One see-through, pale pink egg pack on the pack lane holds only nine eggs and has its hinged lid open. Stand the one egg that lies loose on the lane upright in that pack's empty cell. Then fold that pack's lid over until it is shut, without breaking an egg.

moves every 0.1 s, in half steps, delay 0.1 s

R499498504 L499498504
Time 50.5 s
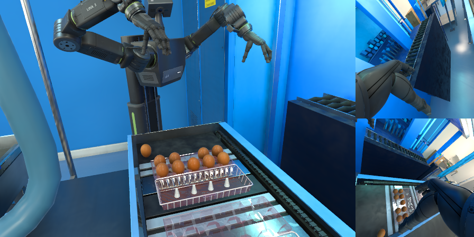C521 R482516436500600500585500447081t513490603i518589604m503590605r489590602l476588586e396498474 L579535489500600500415500553081t513510603i518411604m503410605r489410602l476412586e563485579

hold
Ri501500500r500491501l500498501
Rm501500500r500464495l502480506
Ri502500500m502500500r502446473l505455497
Rr502457456l506448473
Rr502480463l503468461
Rl502489470
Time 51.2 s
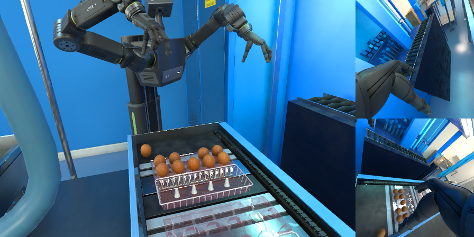C521 R482516436500600500585500447081t513490603i520589604m505590605r491536578l481543583e396498474 L579535489500600500415500553081t513510603i518411604m503410605r489410602l476412586e563485579

Rl500500486
Ri500499500r500500495l501500495
R497512503t500506501i500491501m500494500e496498507
R492532499t500511501i500486501m500488500e488494517
R484560497t500511501i500493501m500488500e479500525
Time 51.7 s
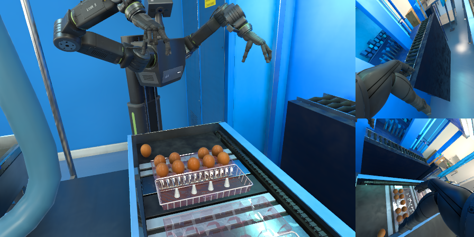C521 R481517436500600500585500447079t513493604i520583605m505586605r491533556l482532550e396498475 L579535489500600500415500553081t513510603i518411604m503410605r489410602l476412586e563485579

R478588495t500505500i500495500m500495500e474510527
R473610493t500505500i500497500m500495500e470520526
R471624492t500506501i500497500m500497500e473520525
R469628492t501521499i500491500m500489499r500501498l500500498
R469630492t500505500i500498500m500498500r500501500l500501500
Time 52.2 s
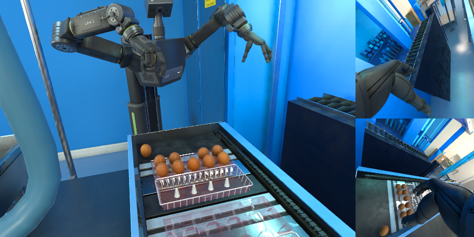C521 R478534434500600500585500447059t513503605i520575606m505576605r491533555l482532550e391500479 L579535490500600500415500553081t513510603i518411604m503410605r489410602l476412586e563485579

R469630492t501515498i500492500m500492499r500500498l500501499
R469630492t499490500i500504500m500504501r500500501l500500501
R469630492m500504500
R469630492
R469626492
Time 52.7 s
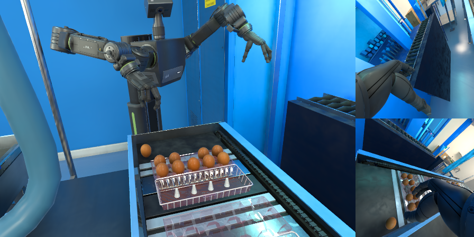C521 R471564432500600500585500447053t512507605i520573606m505573605r492534555l482533550e389503481 L579535490500600500415500553081t513510603i518411604m503410605r489410602l476412586e563485579

R471620492
R475600494
R482576498
R487548500
hold
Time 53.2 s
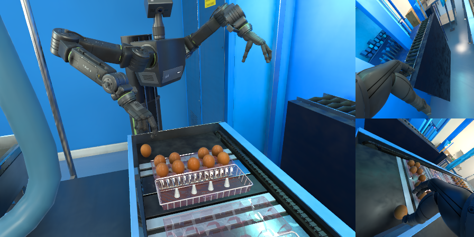C521 R466584430500600500585500447057t512505605i520574606m505574605r492534555l482533550e391505477 L579535489500600500415500553081t513510603i518411604m503410605r489410602l476412586e563485579

hold
hold
R499498502
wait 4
R499496504
hold
hold
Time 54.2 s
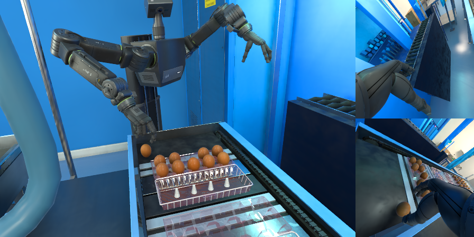C521 R465587430500600500585500447057t512505605i520574606m505574605r492534555l482533550e391506476 L579535490500600500415500553081t513510603i518411604m503410605r489410602l476412586e563485579

hold
R499514502t500502500i500498500m500497500
R500532500t500504500i500499500m500498500
R500546500t501518499i500492500m500491499r500500498l500500498
R500550500t500502500i500498500m500498500r500500501l501500500
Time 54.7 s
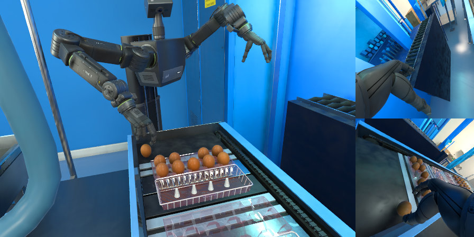C521 R465590430500600500585500447053t512507605i520573606m505572605r492534555l482533550e392506475 L579535490500600500415500553081t513510603i518411604m503410605r489410602l476412586e563485579

R500544500t501513498i500492499m500492499r500500499l500500499
R499536502t500493500i500502500m500502501r500500501l500500501
R499522504
Ri500504500
Rm500502500
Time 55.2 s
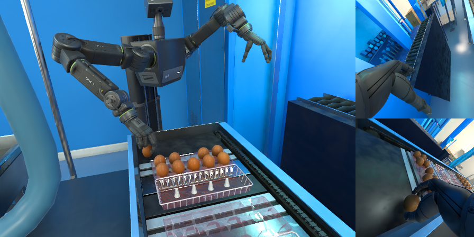C521 R465598429500600500585500447047t513510605i520570606m505569605r492534555l482533550e393510471 L579535490500600500415500553081t513510603i518411604m503410605r489410602l476412586e563485579

hold
hold
hold
hold
hold
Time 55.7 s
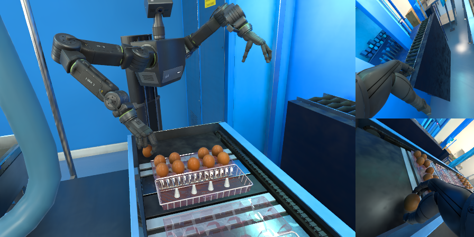C521 R465598429500600500585500447050t513508605i520571605m505571605r492534555l482533550e393510471 L579535490500600500415500553081t513510603i518411604m503410605r489410602l476412586e563485579

hold
hold
Rt500504500i500496500m500496500
Rt500505500i500495500m500495500
Rt500505500i500495500m500495500
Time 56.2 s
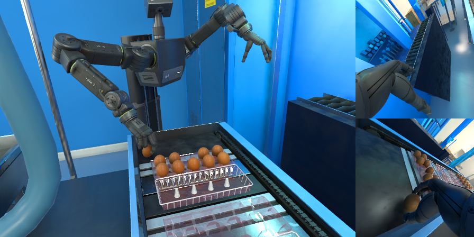C521 R465598429500600500585500447046t513510605i520569605m505569605r492534555l482533550e393510471 L579535490500600500415500553081t513510603i518411604m503410605r489410602l476412586e563485579

Rt500504500i500495500m500495500
Rt500504500i500495500m500495500
Rt500504500i500495500m500495500
Rt500499500i500495500m500495500
Rt500503500i500499500m500499500
Rt500509499i500498500m500498499r500500498l501500498
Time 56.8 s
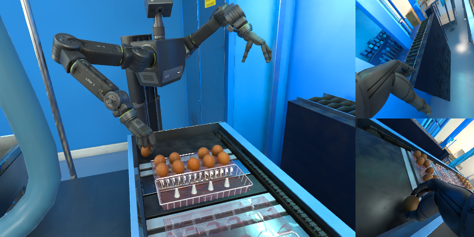C521 R465598429500600500585500447035t513514605i520562606m505562606r492534555l482533550e393510471 L579535490500600500415500553081t513510603i518411604m503410605r489410602l476412586e563485579

Rt501512498i500498499m500498499
R499492502t501512498i499495499m500495498r500500497
R499470502t501510498i499494499m500494498l501500498
R501446503r500500498
R504422501r500500498l500500498e489474526
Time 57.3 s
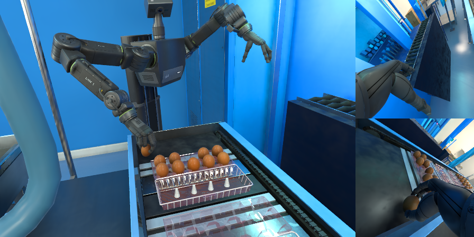C521 R465597429500600500585500447033t513516605i520562605m505562605r492534553l483533548e393510472 L579535489500600500415500553081t513510603i518411604m503410605r489410602l476412586e563485579

R516416497
R544430483m500495499r500500498l500500498
R571452471
R592476459r500500498l500501498 L500500500
R602492454
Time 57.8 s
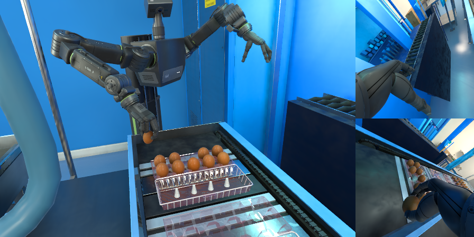C521 R471583427500600500585500448034t513515604i520562605m505561605r492533550l482533545e393507473 L579535490500600500415500553081t513510603i518411604m503410605r489410602l476412586e563485579

R606500453
R608502454r500501499l500501499
R607502456
R601502458
R585502465
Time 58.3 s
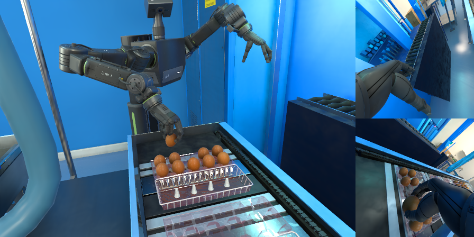C521 R494583415500600501585501448034t513515604i520562605m505561605r492534548l482534543e409523455 L579535489500600500415500553081t513510603i518411604m503410605r489410602l476412586e563485579

R564502473r500501499l500501499
hold
R516498495
hold
hold
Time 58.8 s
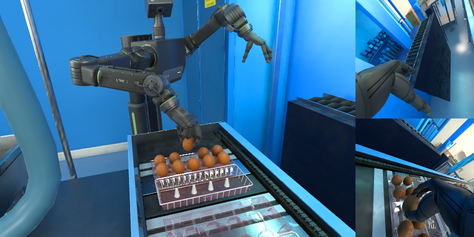C521 R504583410500600500585500447034t513515604i520562605m505561605r492535547l482535542e416529451 L579535489500600500415500553081t513510603i518411604m503410605r489410602l476412586e563485579

hold
R499514502
R497528501
R497542501
R497546501
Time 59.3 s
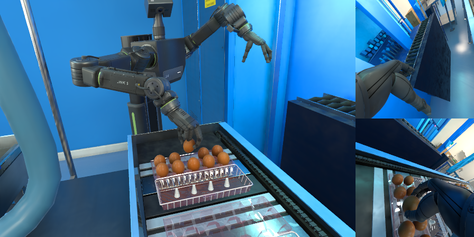C521 R504587410500600500585500447034t513515604i520562605m505561605r492535547l482535542e416530450 L579535489500600500415500553081t513510603i518411604m503410605r489410602l476412586e563485579

R499544504
R499538504
R499530504
R499524504
hold
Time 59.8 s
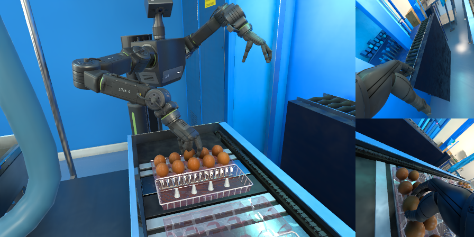C521 R504595410500600500585500447034t513515604i520562605m505561605r492535547l482535542e417531450 L579535489500600500415500553081t513510603i518411604m503410605r489410602l476412586e563485579

R499506502
hold
hold
hold
Rt500508499i500496499m500496499r500501500
Rt500503500i500499500m500499500
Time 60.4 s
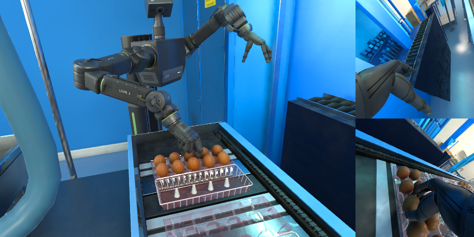C521 R504596410500600500585500447034t513516604i520562605m505562605r492535547l482535542e417532450 L579535489500600500415500553081t513510603i518411604m503410605r489410602l476412586e563485579

Rt500499500i500501500m500501500r500499500
Rt500499500i500501500m500501500r500499500
Rt500498500i500502500m500502500
Rt500498500i500502500m500502500
Rt500497500i500503500m500503500
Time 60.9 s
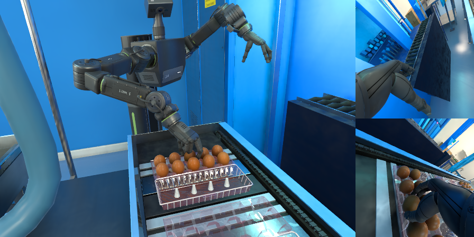C521 R504596410500600500585500447039t513513605i520564605m505564605r492535547l482535542e417532450 L579535489500600500415500553081t513510603i518411604m503410605r489410602l476412586e563485578

Rt500498500r500500501l500499501
R499494504t500499500r500499503l501498502
R499476504l500499503
R499454502t500501500r500499506l501499505
R502438494500504500500l500499504
R504436487500508500500l500500503
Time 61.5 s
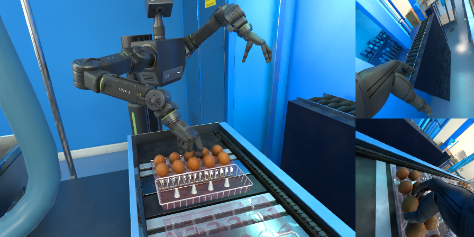C521 R504593410500600500585500447042t513511605i520566605m505566605r492534551l482534546e417531450 L579535489500600500415500553081t513510603i518411604m503410605r489410602l476412586e563485579

R508450469501518503500l500500501
R511470453505530504500r499500502l500500502
R515488437507540504500
R518500428507546504500
R519504424504548506500
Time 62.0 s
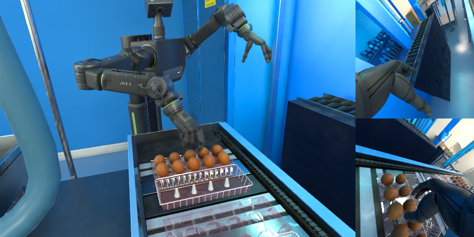C521 R506585403499600503576503436042t513512605i520566605m505566605r491533555l482533550e420533448 L579535489500600500415500553081t513510603i518411604m503410605r489410602l476412586e563485579

R520506422504548506500
R520508422504548506500e582530483
R520508422504548506500
R518506422504548506500
R518506422504548506500
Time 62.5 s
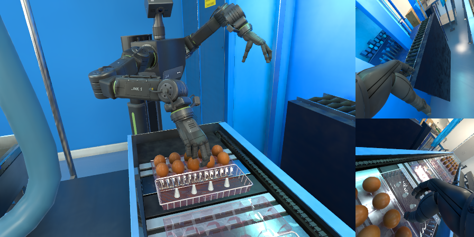C521 R509587385497600509548510413042t513512605i520566605m505566605r491534556l482533550e439541444 L579535489500600500415500553081t513510603i518411604m503410605r489410602l476412586e563485579

R517510423504544506500
R518514428503538505500
R516520438
R513524449
R508520469
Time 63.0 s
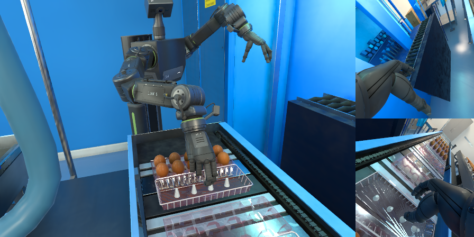C521 R513589371497599514524514404042t513512605i520566605m505566605r491534556l482533550e457542443 L579535489500600500415500553081t513510603i518411604m503410605r489410602l476412586e563485579

R503510486497502501500
hold
hold
hold
hold
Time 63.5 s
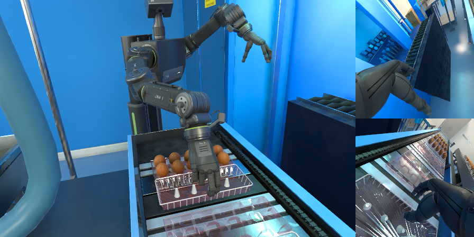C521 R514592366497599514522514404042t513512605i520566605m505566605r491534556l482533550e465542445 L579535489500600500415500553081t513510603i518411604m503410605r489410602l476412586e563485579

hold
hold
R498498506
hold
hold
R498496506
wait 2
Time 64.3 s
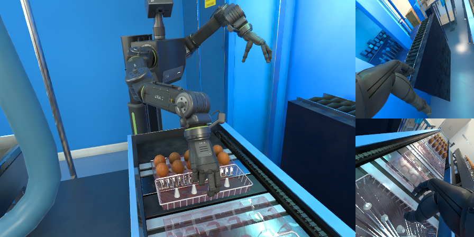C521 R514592367496599514522514404042t513512605i520566605m505566605r491534556l482533550e465542445 L579535489500600500415500553081t513510603i518411604m503410605r489410602l476412586e563485579

hold
R493484521
R489472539500498500500
R484468556498490499500
R482472568497478497500
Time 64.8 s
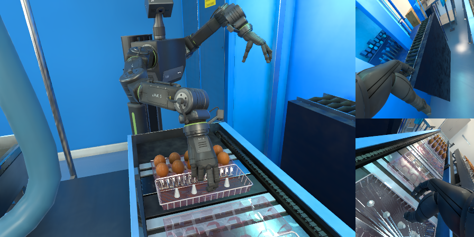C521 R513590370496599513523514404042t513512605i520566605m505566605r491534556l482533550e460542444 L579535489500600500415500553081t513510603i518411604m503410605r489410602l476412586e563485579

R481480576495468496500
R482486580496460494500
R480490584496456494500
R478490585496454494500
R478490585495454496500
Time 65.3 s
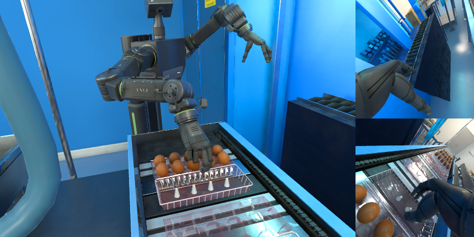C521 R509586386497600507548508413042t513512605i520566605m505566605r491534556l482533550e435540444 L579535489500600500415500553081t513510603i518411604m503410605r489410602l476412586e563485579

R478490585495452496500
R479490583495452496500
R480490584496452494500
R481492582496454494500
R480494578496456494500
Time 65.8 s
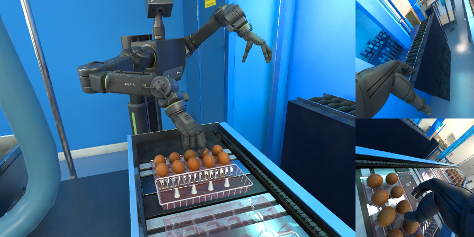C521 R506585400498600502572503430042t513512605i520566605m505566605r491534556l482533550e423535447 L579535489500600500415500553081t513510603i518411604m503410605r489410602l476412586e563485579

R483506564497464495500
R489520547499474497500
R493534527
R497540514500492500500
R497538508
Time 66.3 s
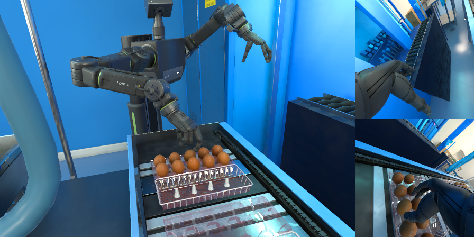C521 R504589411500600500585500447042t513512605i520566605m505566605r491534556l482533550e416530451 L579535489500600500415500553081t513510603i518411604m503410605r489410602l476412586e563485579

R499532504
R499524504
R499514504
R498508506
R496502507
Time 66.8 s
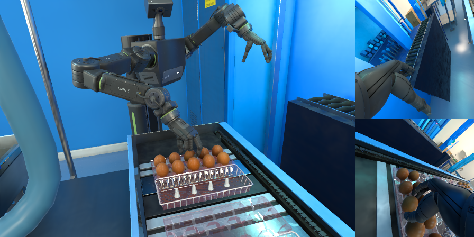C521 R503594411500600500585500447042t513512605i520566605m505567605r491534556l482533550e416531450 L579535489500600500415500553081t513510603i518411604m503410605r489410602l476412586e563485579

R494498506
R491496503
R491496503
R491496503
R492496504i499499500
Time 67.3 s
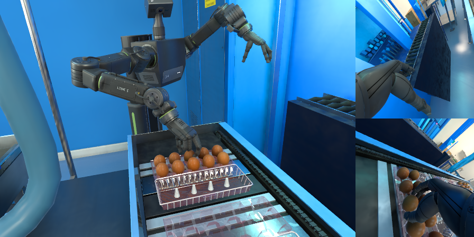C521 R502594411500600500585500447043t513512605i520567605m505568605r491534556l482533550e415530451 L579535489500600500415500553081t513510603i518411604m503410605r489410602l476412586e563485579

hold
Rm500498500
hold
Ri500498500
Rm500498499
R499488502
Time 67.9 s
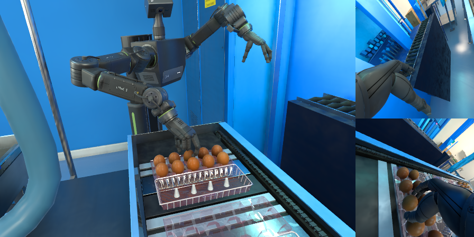C521 R502593411500600500585500447043t513512605i520568605m505567606r491534556l482533550e415529451 L579535489500600500415500553081t513510603i518411604m503410605r489410602l476412586e563485579

R502468501i500497499m500498499
R504450495500504500500m500498500
R509444484500508500500i500500499m500500501
R513454468502518501500i500502501m500501501
R516474451503530503500i500502501
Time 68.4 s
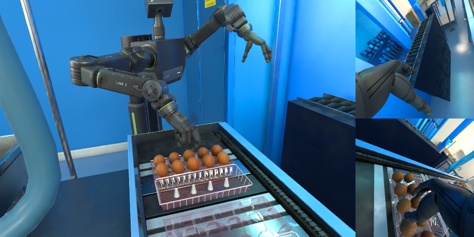C521 R503586410500600500583500445040t513512605i520565604m505566605r491534556l482533550e415529451 L579535489500600500415500553081t513510603i518411604m503410605r489410602l476412586e563485579

R519490437505538504500
R520500429507544504500
R520506427506546506500
R521506425504546506500e575534478
R521508425504546506500e580534482
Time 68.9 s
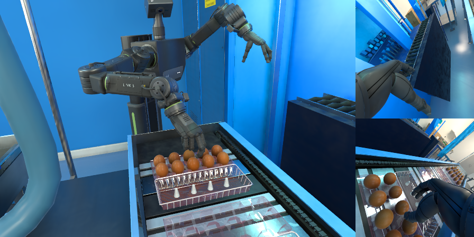C521 R507586394497600506563507423042t513512605i520567605m505566606r491534556l482533550e427537446 L579535489500600500415500553081t513510603i518411604m503410605r489410602l476412586e563485579

R521506425504546506500e585528484
R521506423504548506500
R521506423504548506500
R521508425503544505500
R518512428503538505500
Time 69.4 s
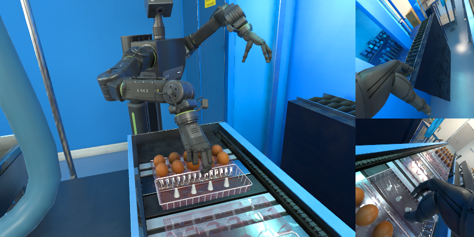C521 R510587380497599512537512408042t513512605i520567605m505566606r491534556l482533550e441541444 L579535489500600500415500553081t513510603i518411604m503410605r489410602l476412586e563485579

R515518435501528504500
R514524446
R509522461
hold
hold
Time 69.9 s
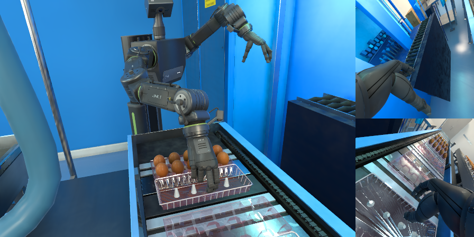C521 R513591368497599514523515404042t513512605i520567605m505566606r491534556l482533550e461542444 L579535489500600500415500553081t513510603i518411604m503410605r489410602l476412586e563485579

hold
hold
hold
R500518506
R499536508
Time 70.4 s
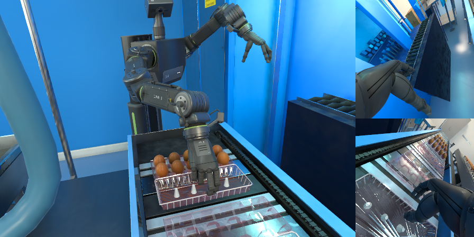C521 R513592367496599513523514404042t513512605i520567605m505566606r491534556l482533550e464543444 L579535489500600500415500553081t513510603i518411604m503410605r489410602l476412586e563485579

R498548512
R496544513
R494528517
R493510521
R494486519498498499500
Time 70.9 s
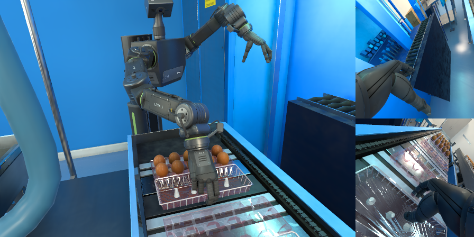C521 R513600369496599513523514404042t513512605i520567605m505566606r491534556l482533550e461546445 L579535489500600500415500553081t513510603i518411604m503410605r489410602l476412586e563485579

R495466515496496499500
R496450511494494498500
R494440513494492498500
R492430523492490497500
R489424532492488497500i500498500
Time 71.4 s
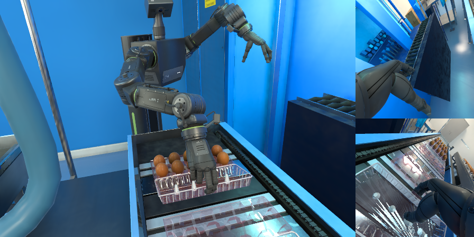C521 R512593371497599510526510404042t513512605i520568606m505566606r491534556l482533550e455545444 L579535489500600500415500553081t513510603i518411604m503410605r489410602l476412586e563485579

R485420544491488497500
R482424553491488495500i500499500
R479430563493488496500
R479438571493486496500
R476448578492486497500
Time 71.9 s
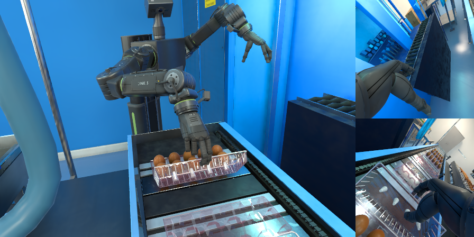C521 R510578380499600503534503406042t513512605i520567606m505566606r491534556l482533550e441540444 L579535489500600500415500553081t513510603i518411604m503410605r489410602l476412586e563485579

R474460584492486497500
R474472590493488496500
R473484592493488496500
R473498594493488496500
R473510592493488496500
